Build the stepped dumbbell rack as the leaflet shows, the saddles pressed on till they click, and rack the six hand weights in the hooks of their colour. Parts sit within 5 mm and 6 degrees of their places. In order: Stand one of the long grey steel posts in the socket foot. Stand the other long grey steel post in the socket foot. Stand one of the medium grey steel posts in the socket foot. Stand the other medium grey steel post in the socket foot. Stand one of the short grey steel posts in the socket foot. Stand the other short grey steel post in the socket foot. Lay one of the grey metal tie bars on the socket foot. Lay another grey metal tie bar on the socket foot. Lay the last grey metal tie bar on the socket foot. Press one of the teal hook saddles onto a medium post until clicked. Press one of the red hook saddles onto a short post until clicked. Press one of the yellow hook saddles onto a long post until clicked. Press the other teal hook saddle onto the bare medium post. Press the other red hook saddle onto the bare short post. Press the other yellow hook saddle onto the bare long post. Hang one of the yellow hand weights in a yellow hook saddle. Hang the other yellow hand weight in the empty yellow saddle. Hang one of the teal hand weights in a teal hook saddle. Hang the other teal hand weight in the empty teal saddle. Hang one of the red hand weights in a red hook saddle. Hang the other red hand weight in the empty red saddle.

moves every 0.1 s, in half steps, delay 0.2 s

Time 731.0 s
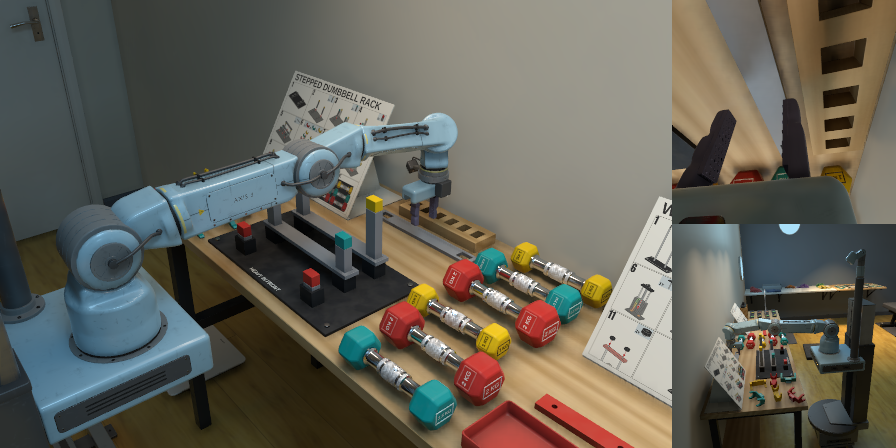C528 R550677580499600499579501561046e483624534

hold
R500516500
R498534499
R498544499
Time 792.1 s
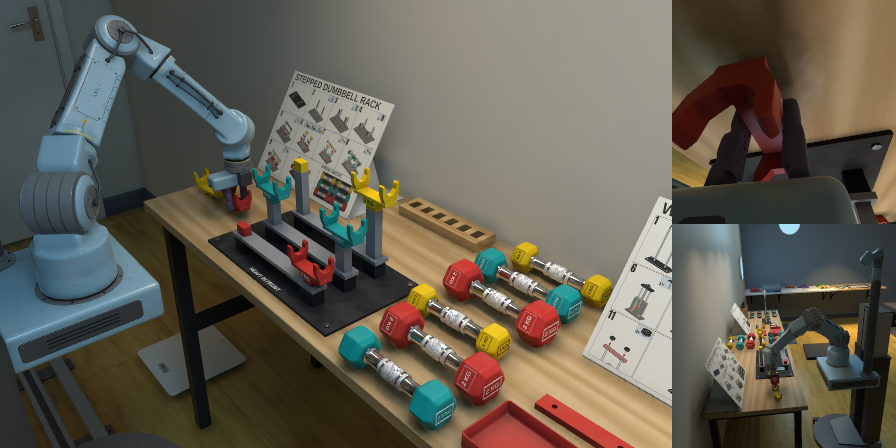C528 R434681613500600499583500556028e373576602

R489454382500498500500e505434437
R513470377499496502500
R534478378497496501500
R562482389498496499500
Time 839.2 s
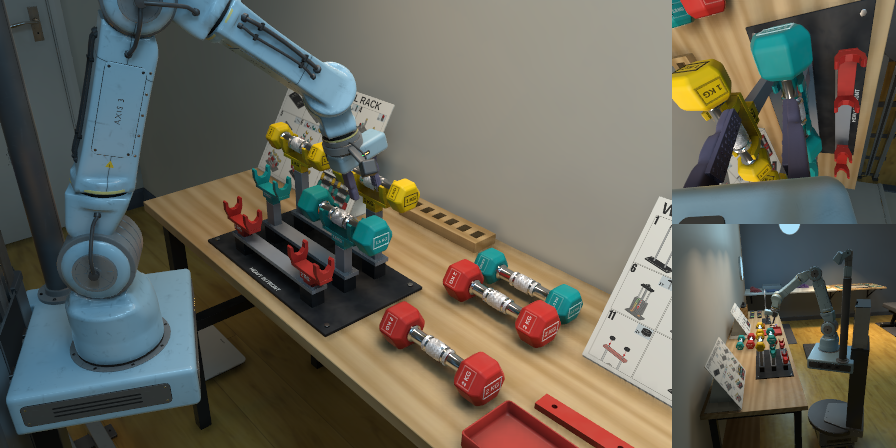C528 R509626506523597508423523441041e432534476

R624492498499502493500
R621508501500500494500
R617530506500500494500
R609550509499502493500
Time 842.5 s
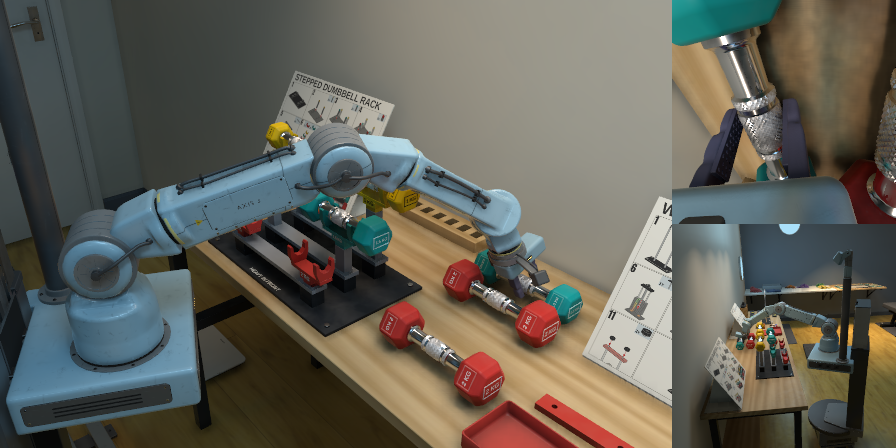C528 R587685512536593506426533442032e498601489

hold
hold
hold
R498470499
R494436498
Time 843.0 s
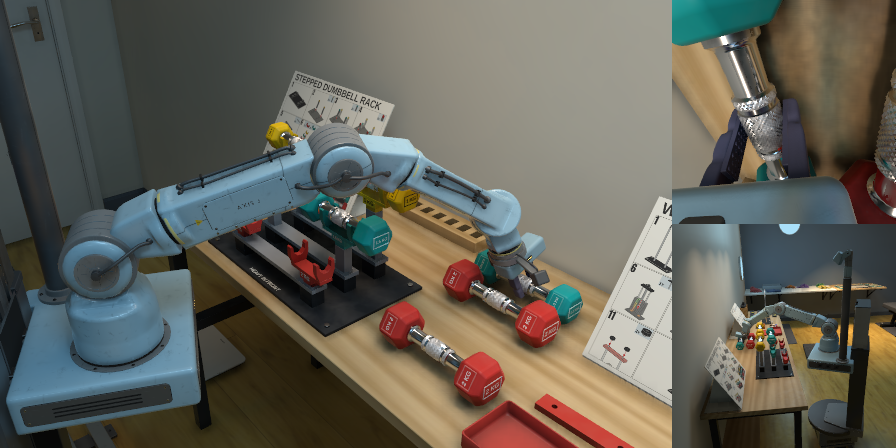C528 R587685512536593506426533442031e498601489

R492394494
R484366491
R483364489
R482370490
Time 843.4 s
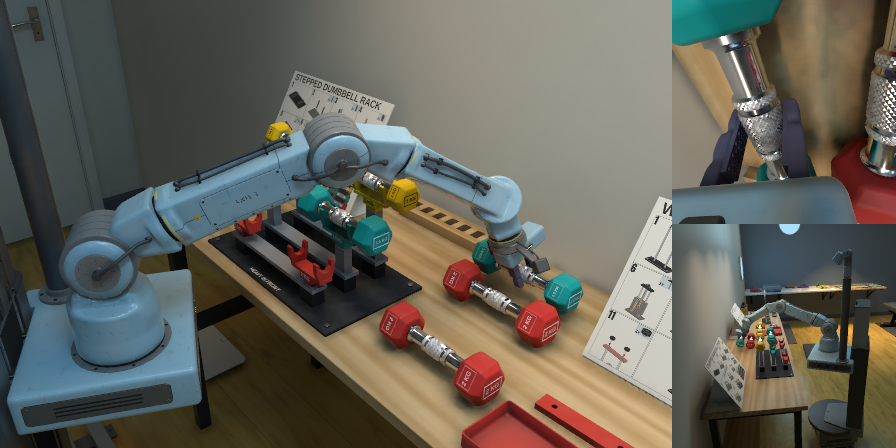C528 R586676512535593506425532442030e496594488

R482376492
R477372493
R470372494
R461380499
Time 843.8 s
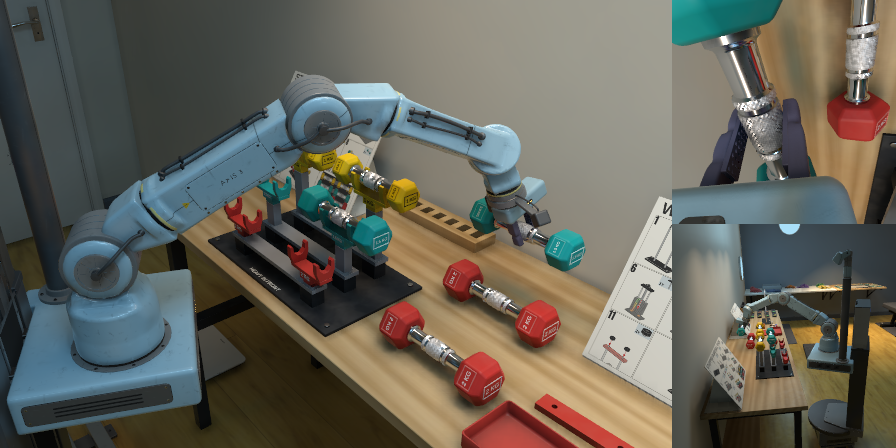C528 R582651510535593506425532442030e488579485

R445388507
R431396514
R417410522
R408428528
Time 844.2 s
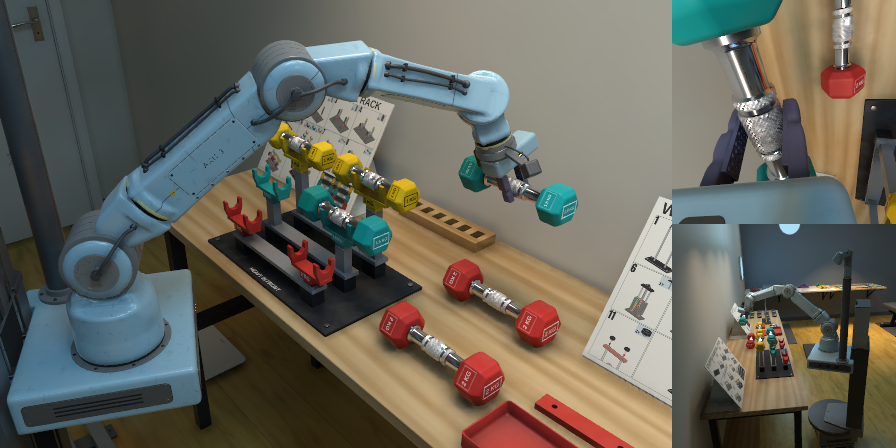C528 R574628509535593506425532442030e478565483

R399448534e414434509
R393460538e411438510
R392472541e414446507
R392480541
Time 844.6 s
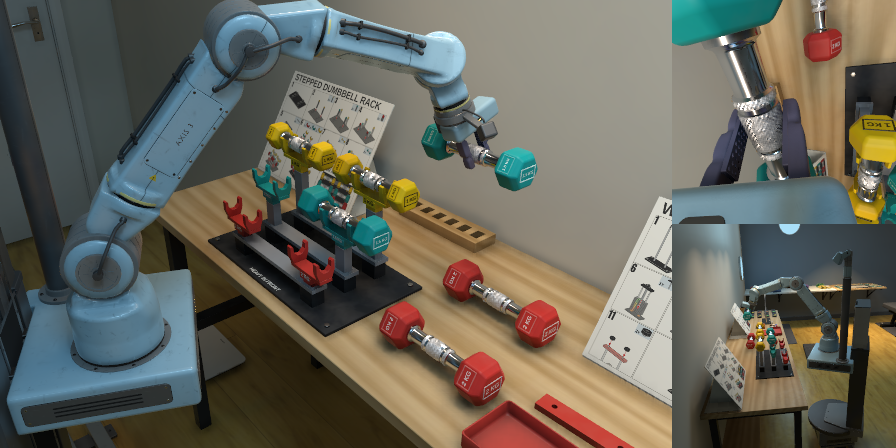C528 R555615515536593505425532442030e461550484

R393484542
R393484542
R393486544
R393486544
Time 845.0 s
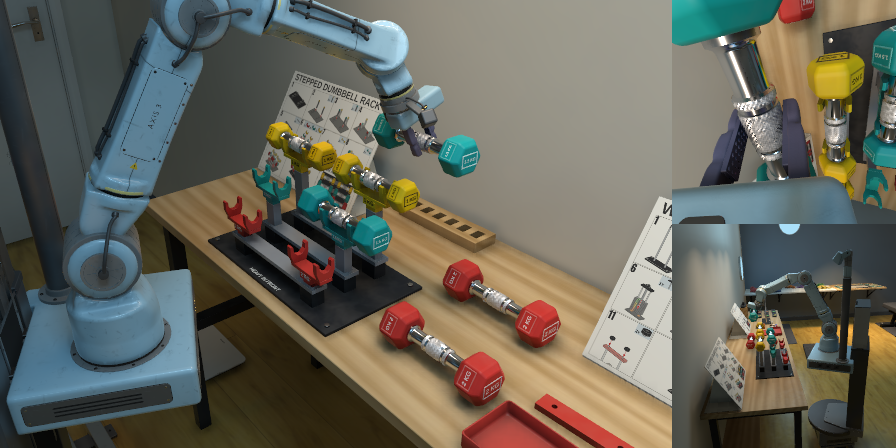C528 R533613524536593505425532442030e444540486

R393486548
R396486547
R395488549
R394486551
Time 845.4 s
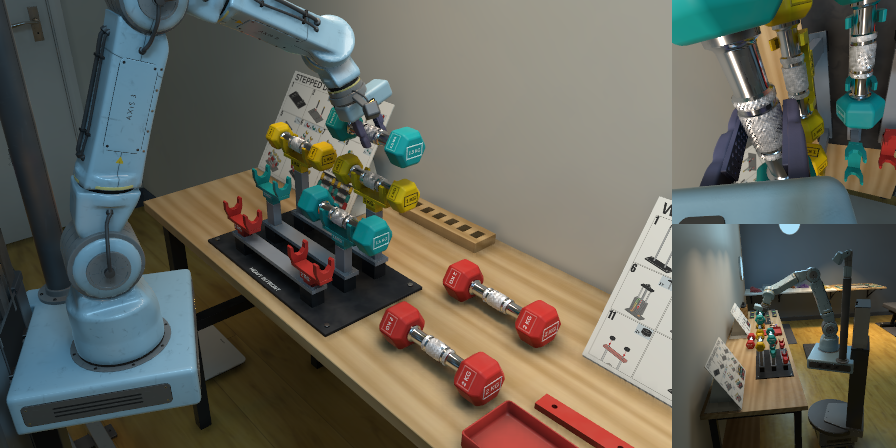C528 R510612533536593505425532442030e430535485

R398486551
R398488552502500501500
R397492554
R401496554
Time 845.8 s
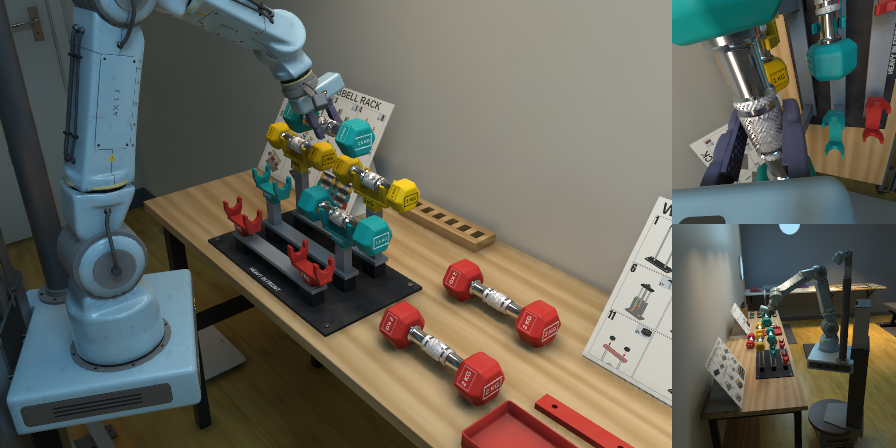C528 R488612544536593505425532443030e419532484

R404508557
R412524559
R428548557
R446566556
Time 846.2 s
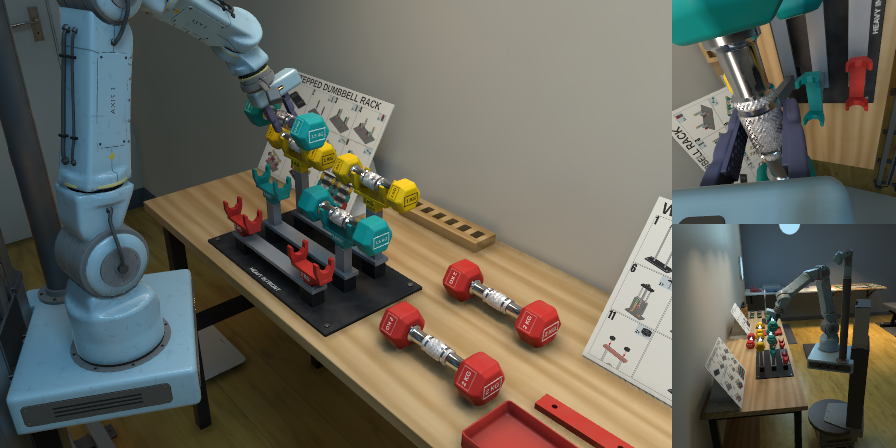C528 R467613556536593505424532443030e415532486

R476582546
R498588536
R510578524
R513558516
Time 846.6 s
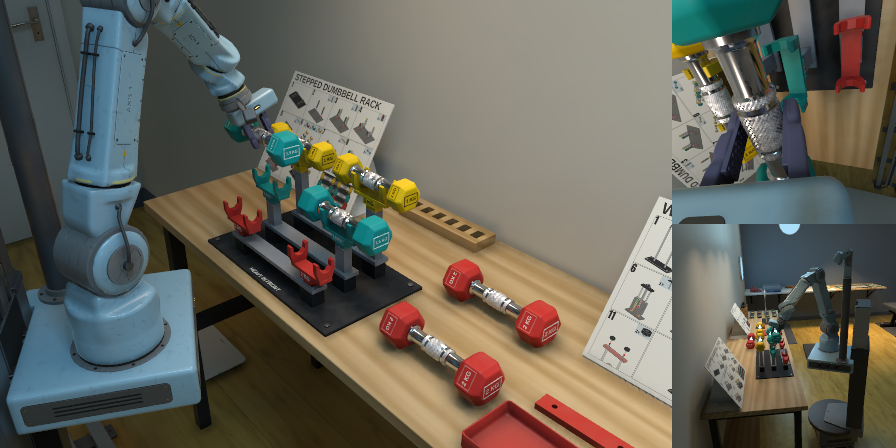C528 R456628568536593505425532443030e420536499

R508528506
hold
hold
hold
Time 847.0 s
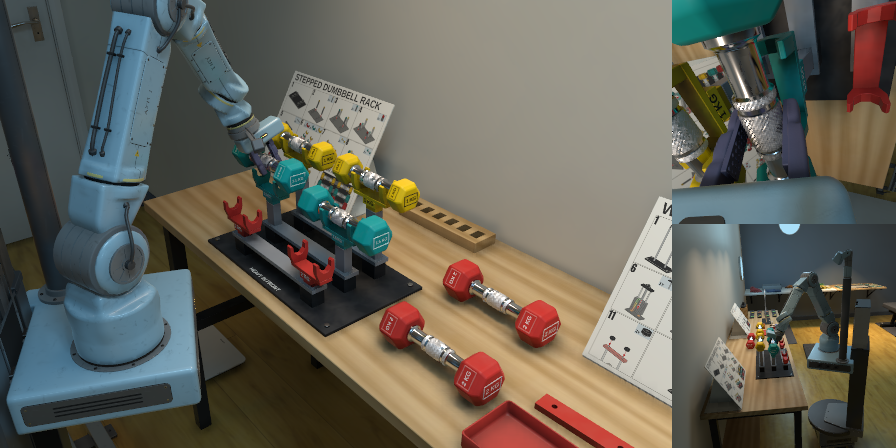C528 R458643572536593505425532443030e426541510

hold
hold
R501490498
hold
hold
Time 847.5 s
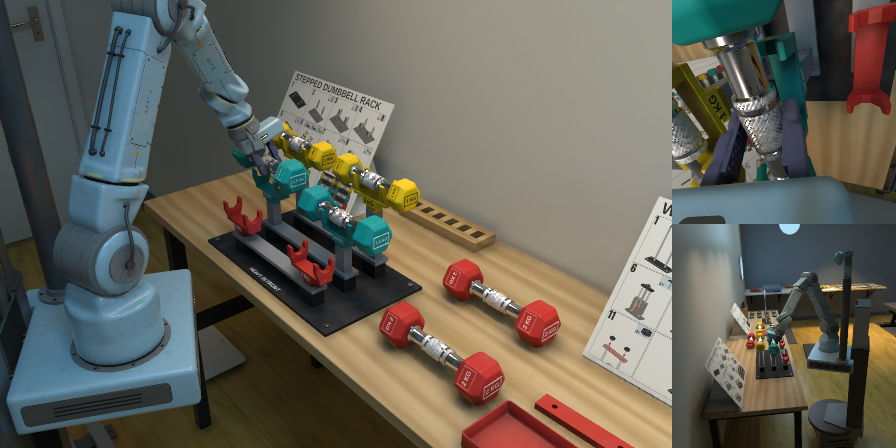C528 R458643572536593505425532443030e426541509

hold
R501502498502500496500
R503514499
R501522498
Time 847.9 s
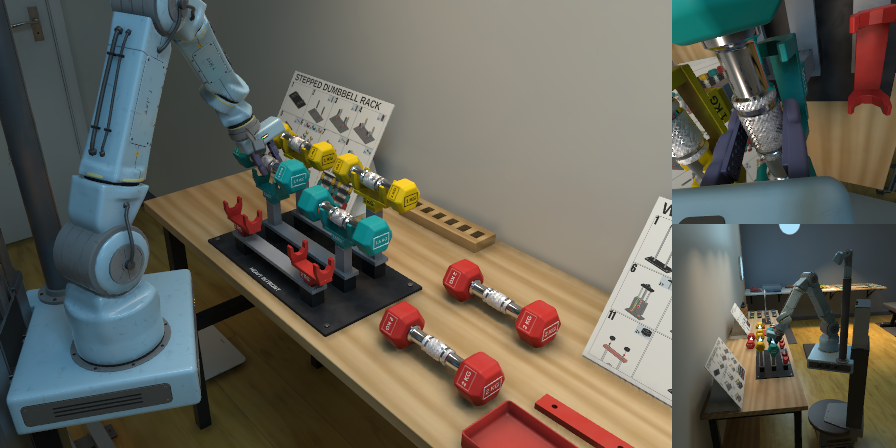C528 R458643572536593506425533443030e426541509

R500522500
R498516499
R498510499
R498506499
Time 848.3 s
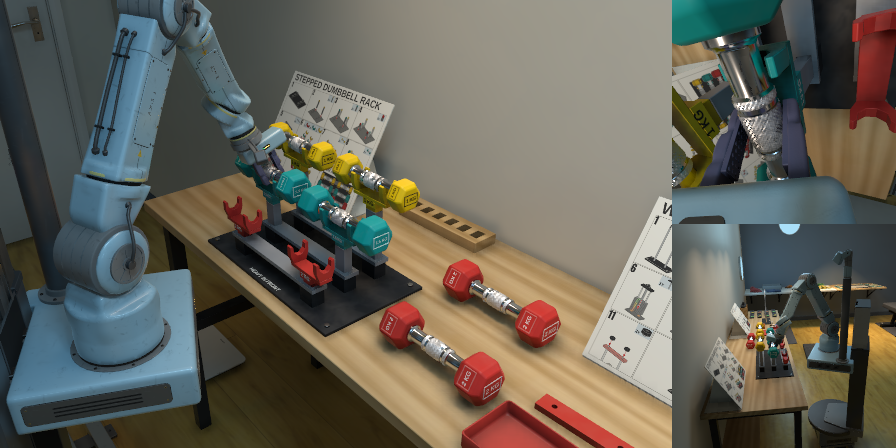C528 R459650572537593506425533443030e427543513

R498502499e492504510
hold
hold
hold
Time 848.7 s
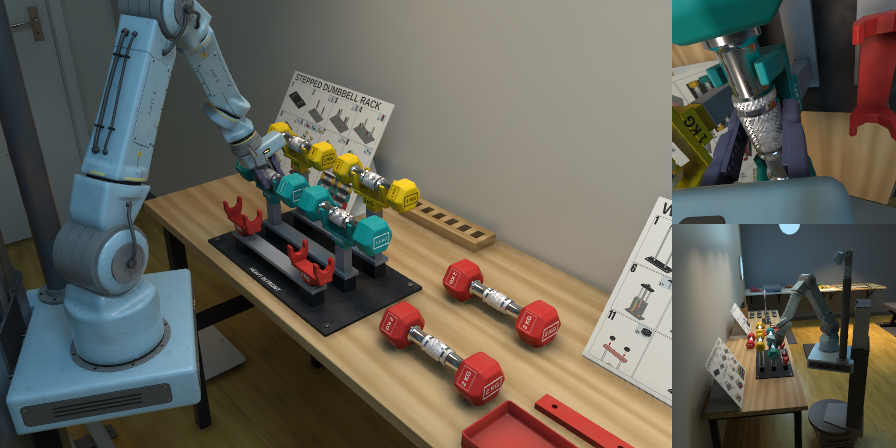C528 R459651572538593506425534443030e427544515

R499506497500500500510
R499504497
hold
hold
hold
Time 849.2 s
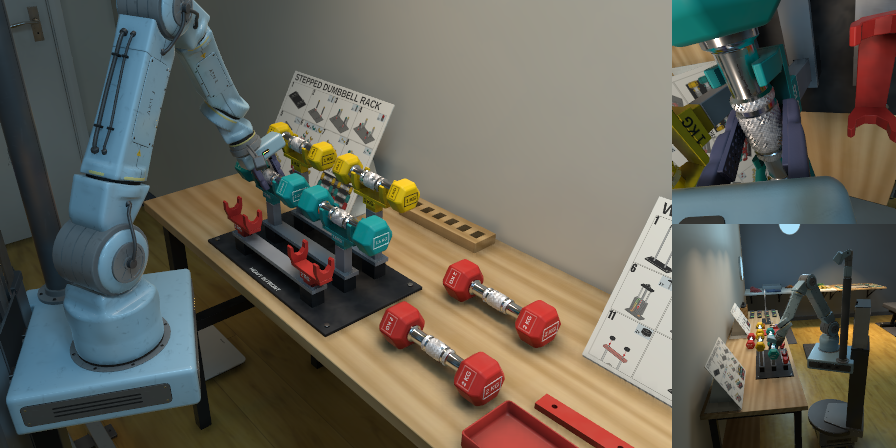C528 R459652572538592506425534443037e426544515

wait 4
R499500502
hold
hold
hold
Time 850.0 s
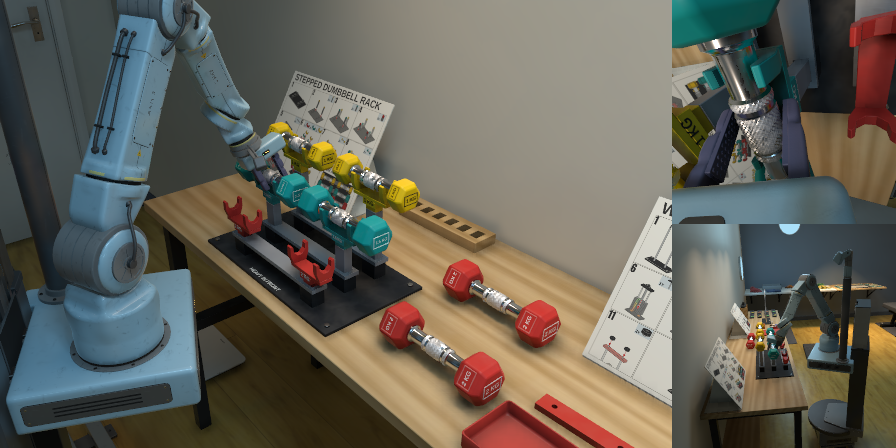C528 R459652572538592506425534443041e426544515

R490474498
R483446493
R493420480501500503500
R514414467500500504500
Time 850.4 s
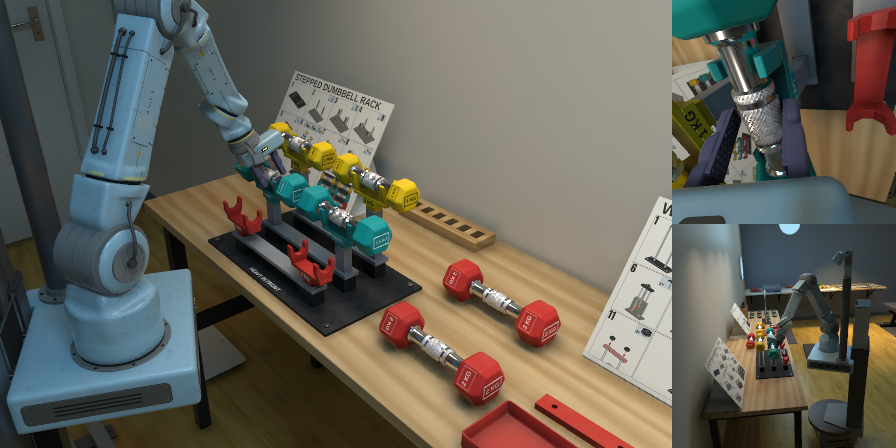C528 R457648572538593506425534443041e425543514

R540430441500498506500
R557454416500498506500
R569478403500500506500
R570492401500500504500
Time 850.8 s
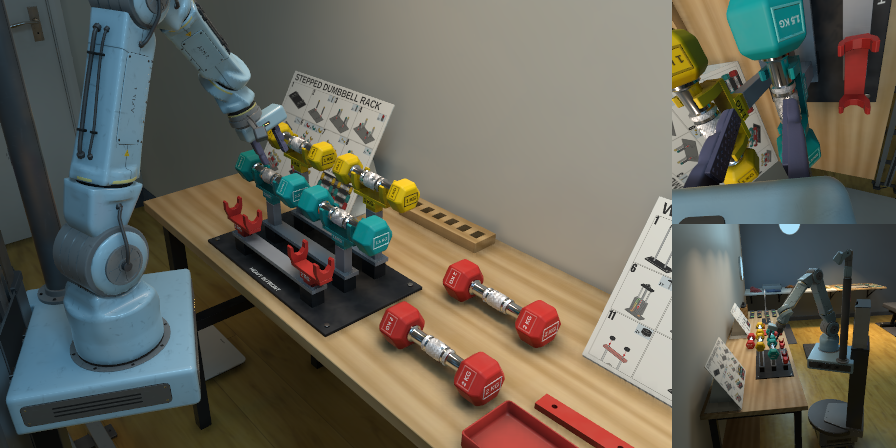C528 R462632562534594506425531442041e422536499

R572500400500498504500
R572502400500498504500
R572504400500500504500
R572504400500500504500
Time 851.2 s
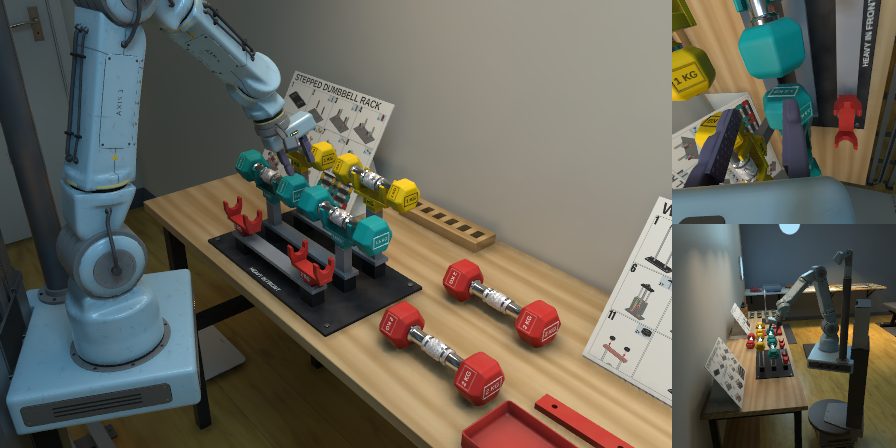C528 R477631540530595507424529442041e421533486

R573504398500498504500
R572504402500498504500
R572504400498498506500
R573506398498498506500
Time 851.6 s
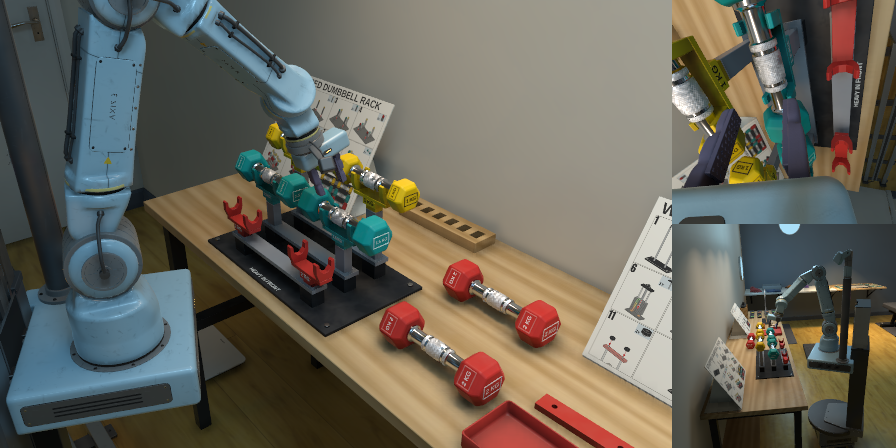C528 R493632519527596508423526442041e423532480

R572504402500500504500
R572504402500500504500
R570506401500498504500
R570510399500498504500
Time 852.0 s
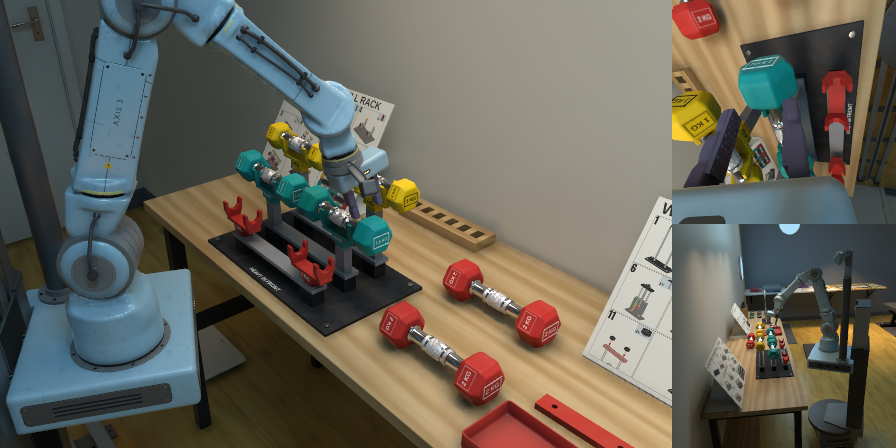C528 R508633497523597508422523441041e432534474

R570522399500498504500
R567538409500500504500
R561558417500500504500
R552578428500498504500
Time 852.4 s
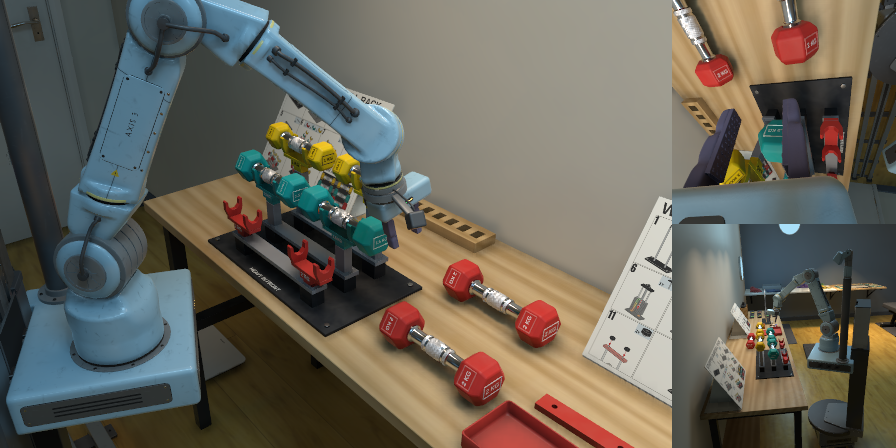C528 R523636475519598509423520440041e444539466

R540598445500498504500
R525604465500500504500
R511590483
R505570493e538534497
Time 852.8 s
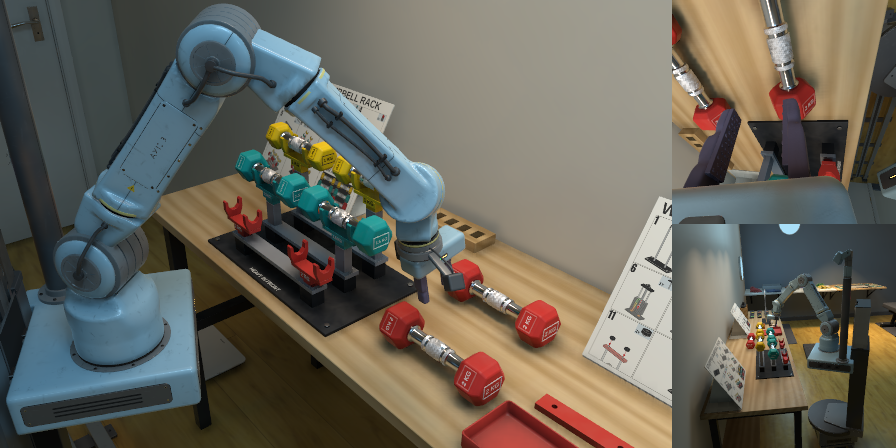C528 R533655461514598510422517440041e461549457

R500536500
R499512502
R498500499500500500500
R500500500
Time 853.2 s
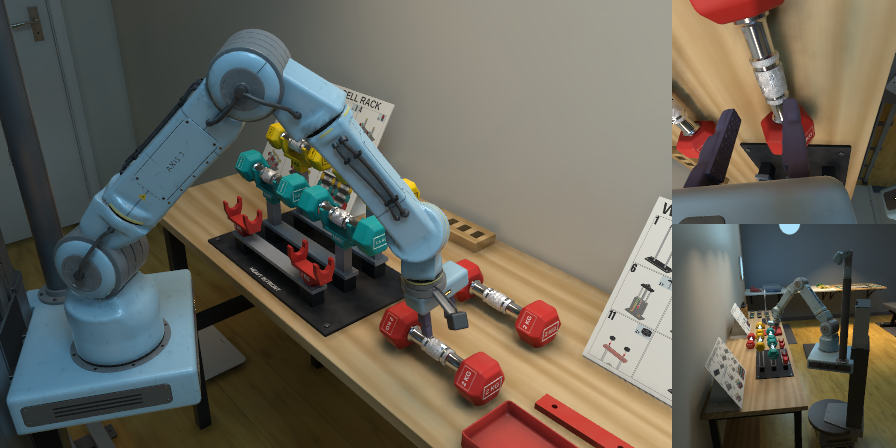C528 R534667460514599510422517440041e470557455

hold
hold
hold
R499516502
R501536503501500503500
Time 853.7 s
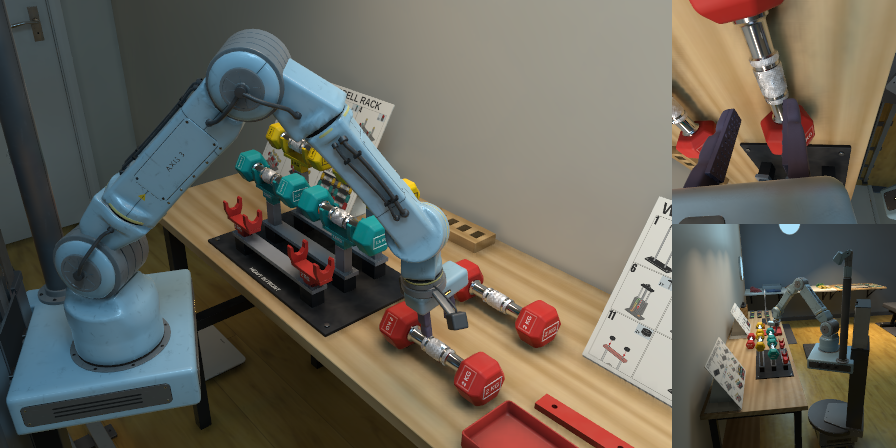C528 R534667460514599510422517440041e470557455

R505548504
R507550505
R506548507
R507544505
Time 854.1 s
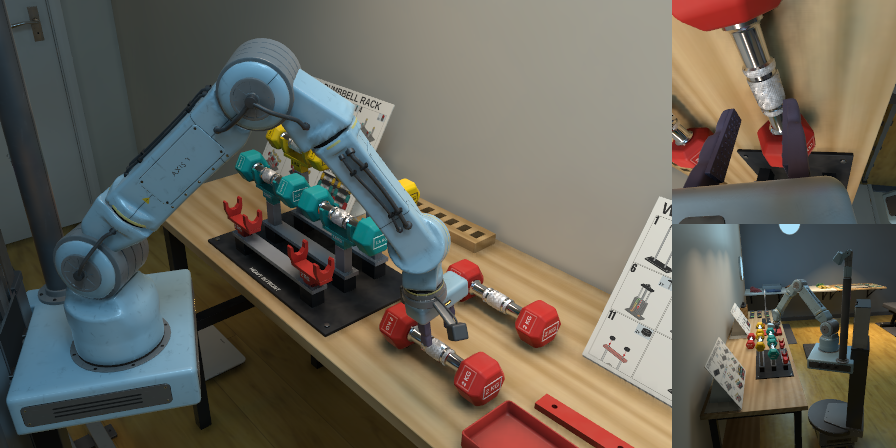C528 R534673460512599510422516440041e474561455

R507534505
R507520505
R505508504
R502502501
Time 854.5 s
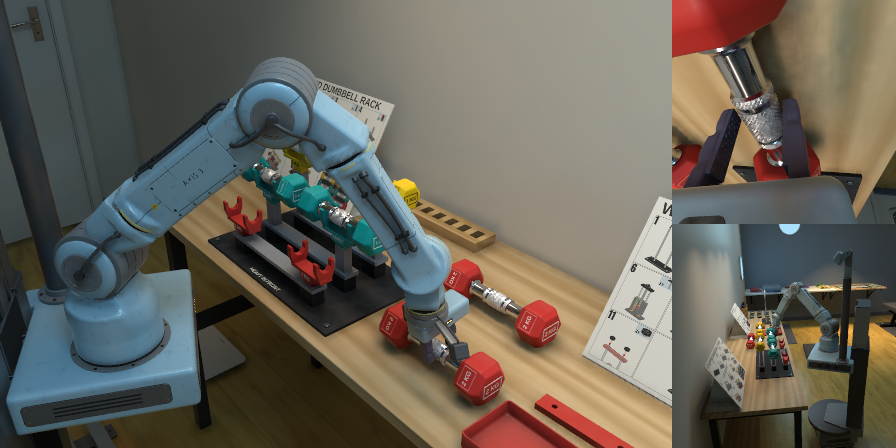C528 R536682461512599510422516440041e480567454

hold
R502502501501500498460
hold
hold
